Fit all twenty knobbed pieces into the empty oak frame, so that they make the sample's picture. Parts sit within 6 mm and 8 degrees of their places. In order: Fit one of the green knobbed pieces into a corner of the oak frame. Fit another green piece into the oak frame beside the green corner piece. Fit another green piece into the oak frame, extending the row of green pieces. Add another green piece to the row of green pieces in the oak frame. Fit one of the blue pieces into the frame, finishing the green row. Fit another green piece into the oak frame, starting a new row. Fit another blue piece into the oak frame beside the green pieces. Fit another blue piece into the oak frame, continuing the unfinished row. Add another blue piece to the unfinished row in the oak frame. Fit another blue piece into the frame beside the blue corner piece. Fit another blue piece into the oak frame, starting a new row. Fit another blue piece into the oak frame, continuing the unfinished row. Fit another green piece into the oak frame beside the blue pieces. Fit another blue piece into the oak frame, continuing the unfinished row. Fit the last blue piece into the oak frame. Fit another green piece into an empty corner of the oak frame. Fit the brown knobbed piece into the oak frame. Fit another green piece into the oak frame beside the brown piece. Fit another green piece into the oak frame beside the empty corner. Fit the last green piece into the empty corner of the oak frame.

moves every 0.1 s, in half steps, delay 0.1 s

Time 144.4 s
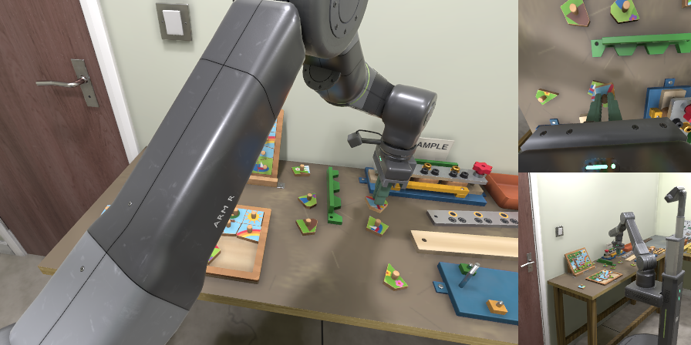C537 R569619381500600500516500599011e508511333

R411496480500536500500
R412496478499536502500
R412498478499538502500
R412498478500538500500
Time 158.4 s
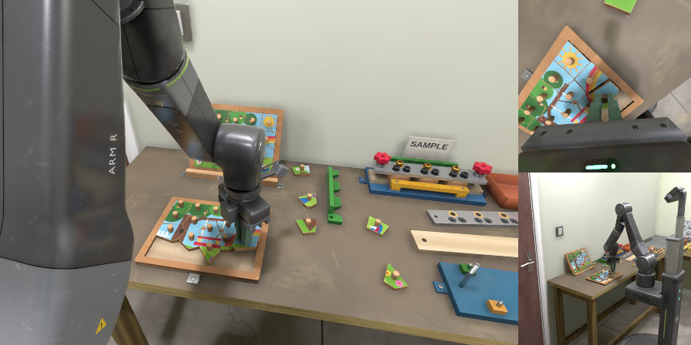C537 R493628358500600500564500423011e468487324

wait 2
R500502500500502500500
R500506500
R498510499
R499512497
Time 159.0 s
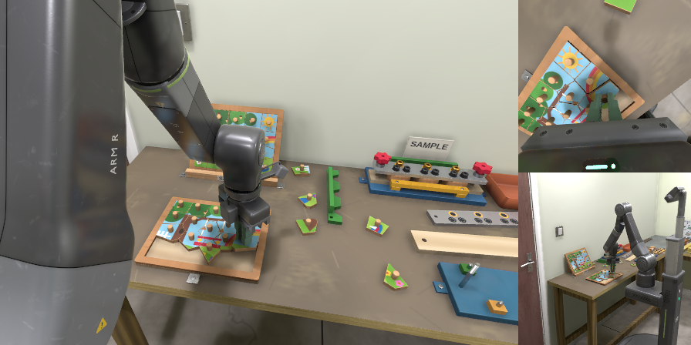C537 R493629358500600500563500423011e468487324

R500512500
R500510500
hold
hold
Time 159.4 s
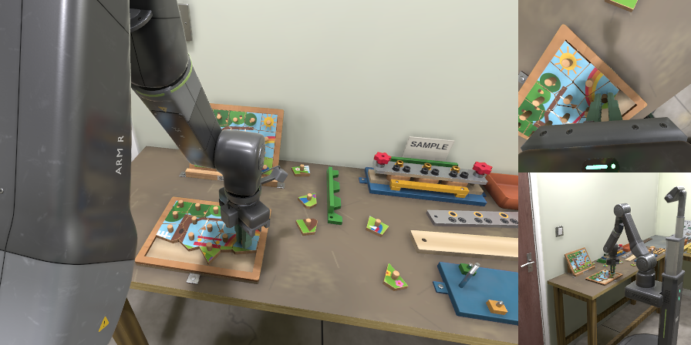C537 R493631358500600500563500423011e468489327

hold
R500500500500500500512
hold
hold
hold
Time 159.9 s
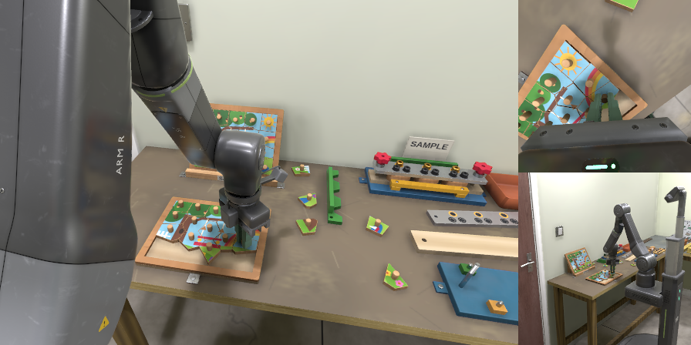C537 R493632358500600500563500423011e468489327

hold
hold
R499498497
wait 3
R498482499
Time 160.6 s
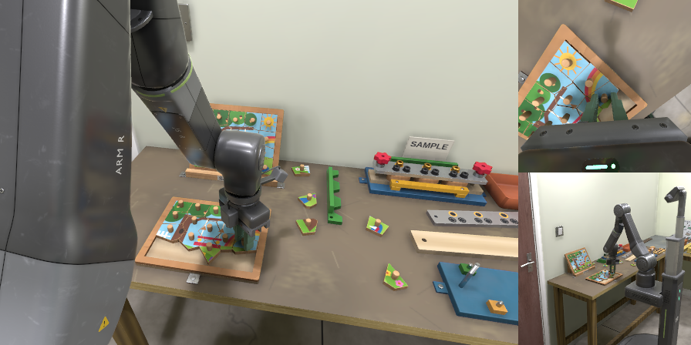C537 R493632358500600500563500423023e468489327

R500466500501496498500
R505464507503488499500
R511474517504478497500
R522486536502470496500
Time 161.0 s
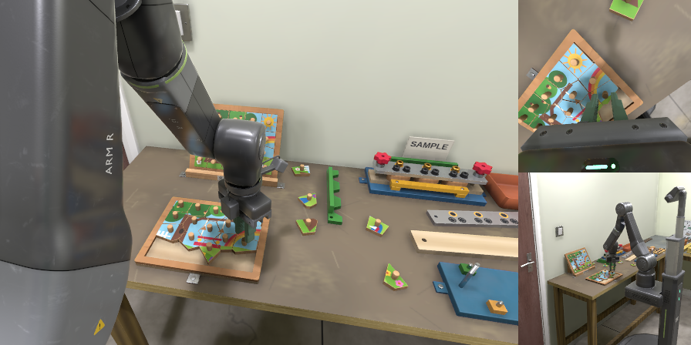C537 R493626360500600501568501427023e467486323

R532494555502466496500
R543498573505466496500
R549498583506466497500
R549500587505466498500
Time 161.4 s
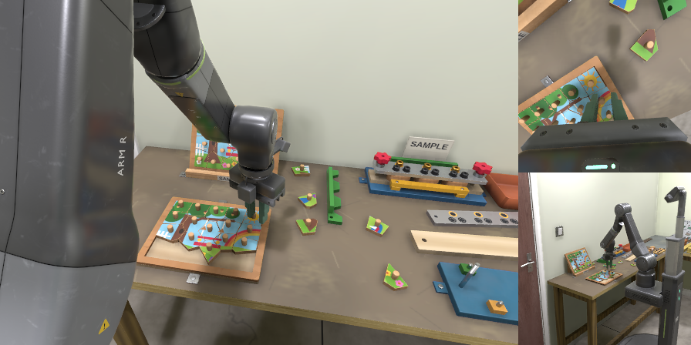C537 R501624373503600504584500446023e470489326

R551500588506466497500
R551498588506464497500
R551496588505464498500
R550498590505466498500
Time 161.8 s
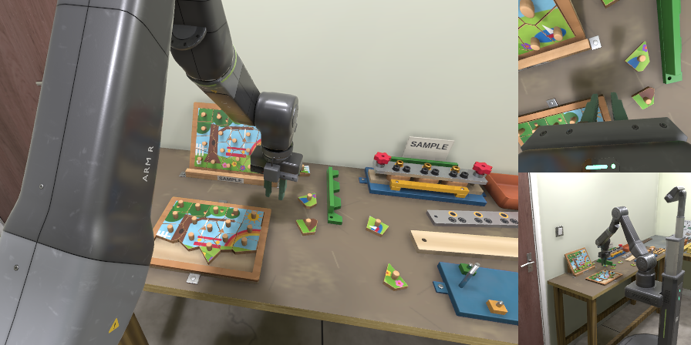C537 R512624393502600508595500470023e475496335

R548498589506466497500
R549498587507466499500
R549498587507466499500
R549498587507466499500
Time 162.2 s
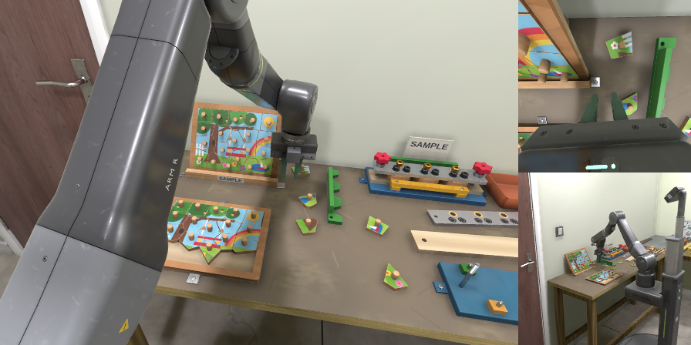C537 R523624412500599513600501496023e482506344

R545498582507466499500
R537500567507464499500
R527502553506464501500
R516508533506466501500
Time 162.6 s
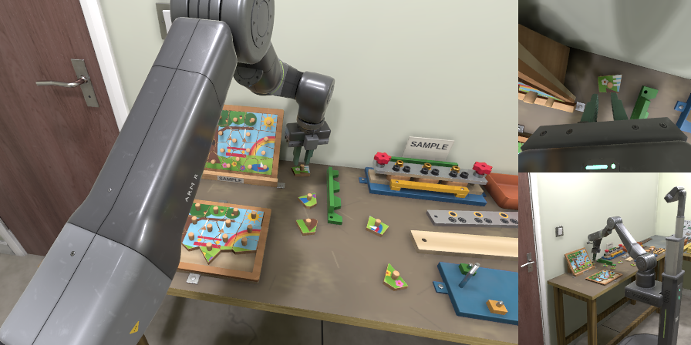C537 R532625429496599517597500522023e488518352

R508512515506468501500
R501512503504476500500
R497508501503486499500
R496504498502494501500
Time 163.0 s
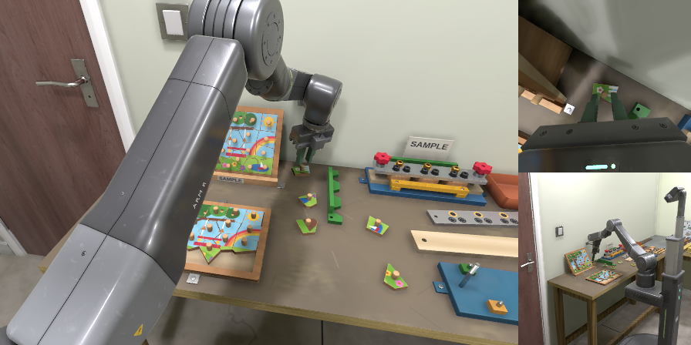C537 R534627432491598519591500542023e492524355

hold
R499498497500500500500
hold
R498500499
R498510499
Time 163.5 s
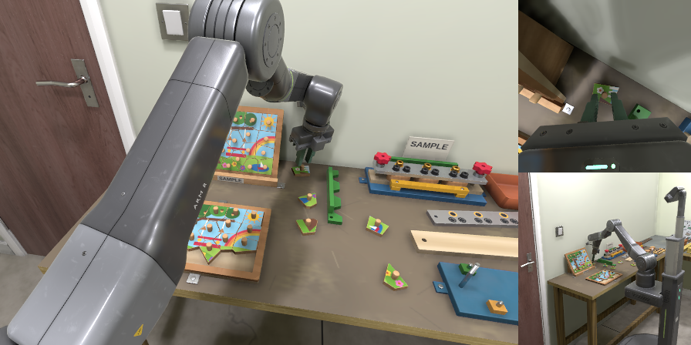C537 R534628433491598519590500543023e492525355

R497520501
R497524501
R498518499
R499510497
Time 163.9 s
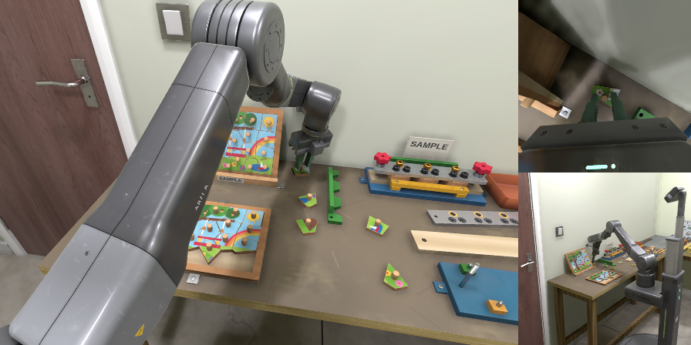C537 R534632433491598519590500543023e492527356

hold
hold
R496498498500500500477
hold
hold
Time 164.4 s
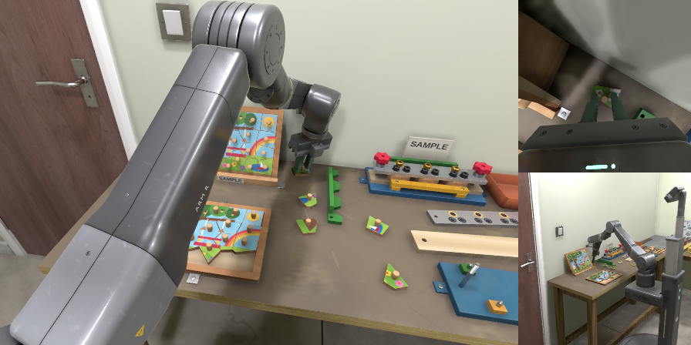C537 R534633433491598519590500543023e493528356

hold
hold
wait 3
R499474497
R499450497
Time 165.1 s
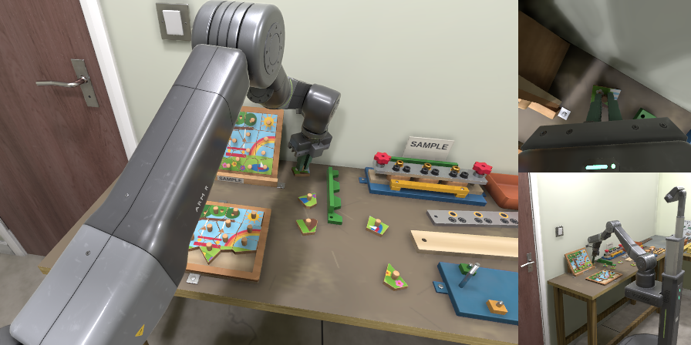C537 R534633433491598519590500543011e492528356

R499436497500496500500
R495434497500492500500
R486432488500484500500
R472432476500478500500
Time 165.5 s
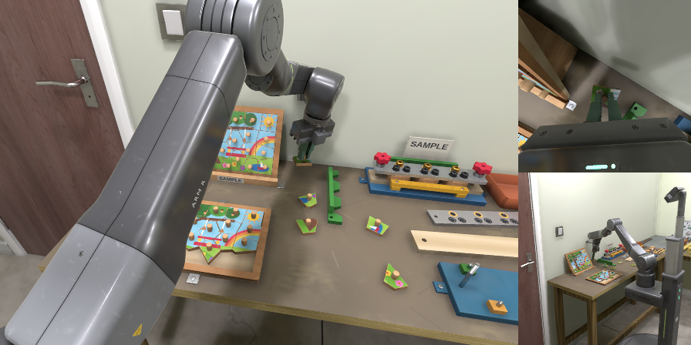C537 R533621432490598518589500546011e491522353

R454448462500476500500
R439466449500474500500
R426484438500474500500
R418494429500474500500
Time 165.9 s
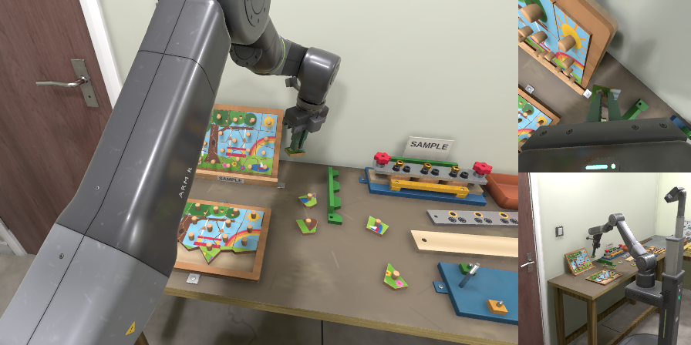C537 R524610425487598517579500561011e486510346

R415498426500474500500
R415498426500474500500
R414498427498474499500
R414498427498474499500
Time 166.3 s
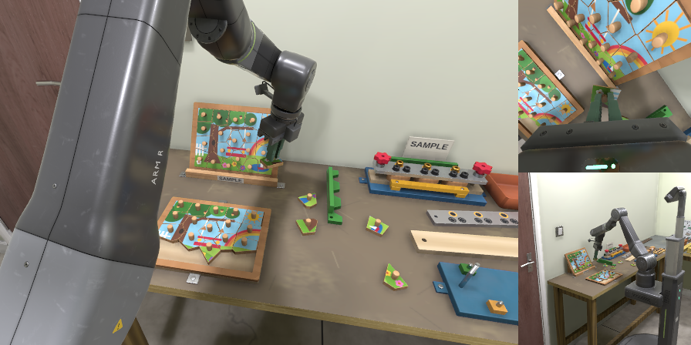C537 R507610410484598515566499575011e477498336

R415498426499474502500
R415498426499476502500
R415498426500476500500
R414500427500474500500
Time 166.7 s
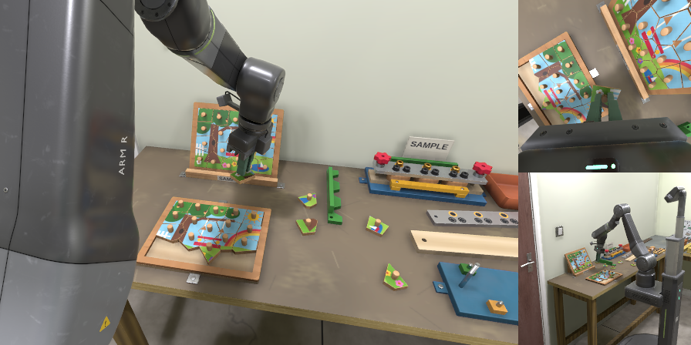C537 R488610394482598511550500586011e468489326

R415500426499474502500
R417500427499474502500
R417500427500474500500
R417504427500474500500
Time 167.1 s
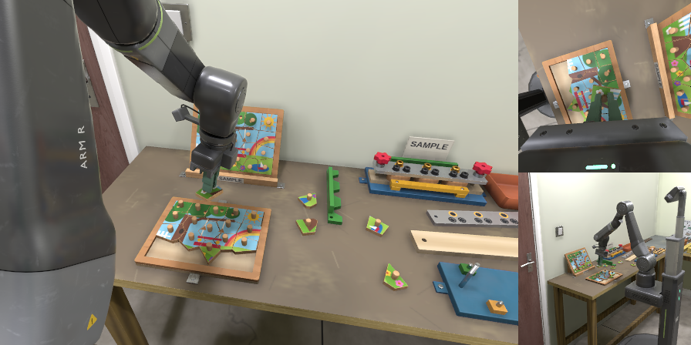C537 R472610380480598508535500594011e459482316

R418518429500474500500
R425532433499476502500
R439542445499476502500
R456548459500474500500
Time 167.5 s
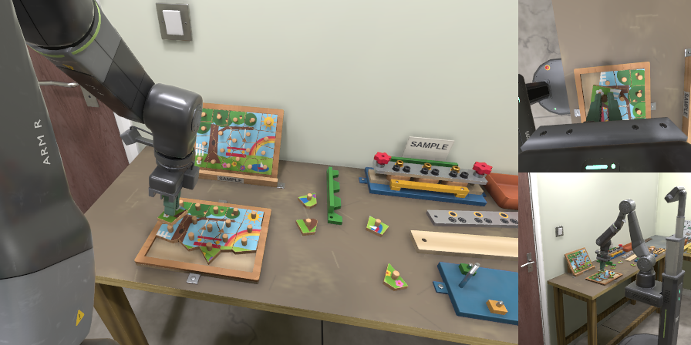C537 R452614363480598504514499599011e452479310

R473550474500474500500
R487548486500476500500
R494536494500482500500
R499522497500490500500
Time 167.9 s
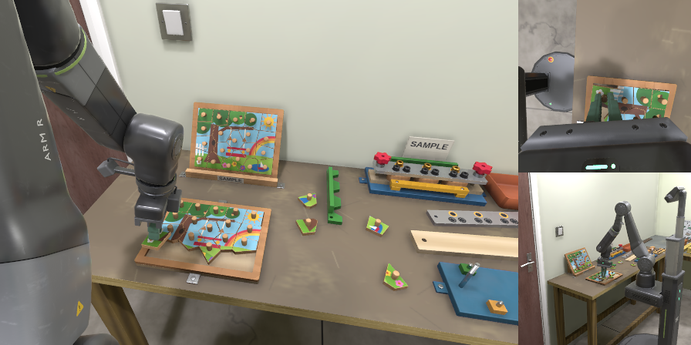C537 R446625356479598500495499600011e448483318

R501508498500496500500
hold
hold
R501502498500498500500
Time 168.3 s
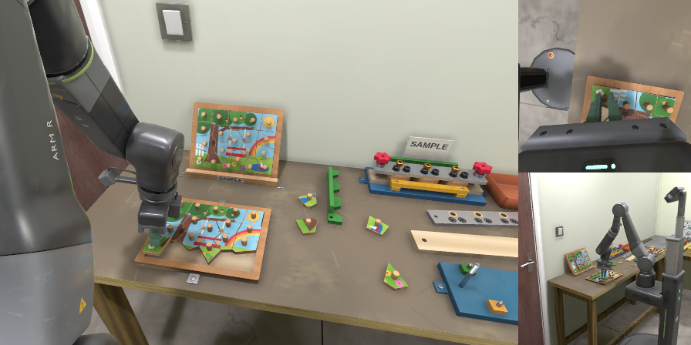C537 R445628356479598498490500600011e447485321

R503506499
R502510501
R500512500
R499512497
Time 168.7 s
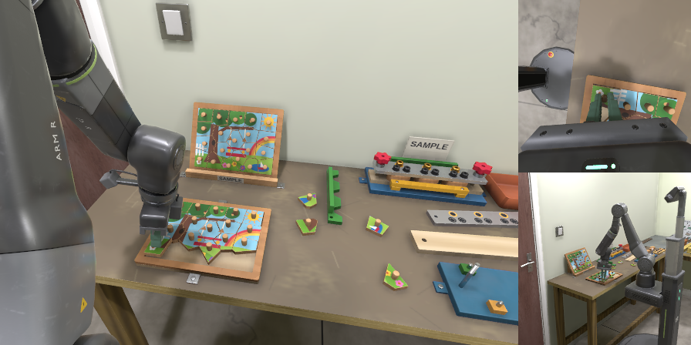C537 R446629356479598498489500599011e447486323

R499510497
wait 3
R500500500500500500513
hold
hold
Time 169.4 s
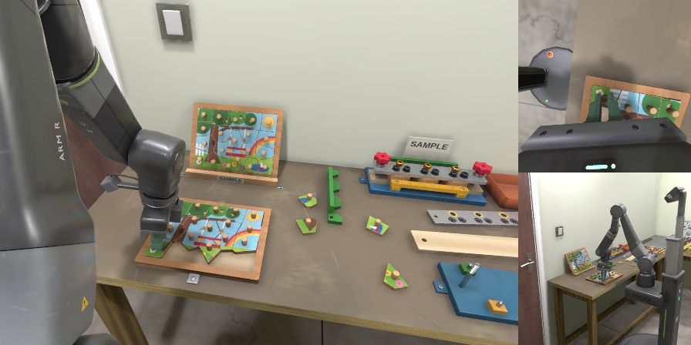C537 R445631356479598498489500599011e447487325

R501500498
hold
hold
hold
hold
